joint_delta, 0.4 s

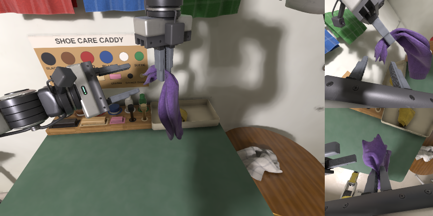R joints 119 18 -97 75 -64 99 30, 471 -65 1110, 0 0 -100, 46 -89 0, 7. L joints 80 53 -85 116 -165 0 -166, 488 19 1095, 46 -89 0, -52 -27 -81, 52. Torso joints 377. Base. Head -8 36. Camera 127 -12 1266, 80 -11 -59, -14 -99 0

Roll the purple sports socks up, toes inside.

R500500500500500500498498 B500500500 E500500
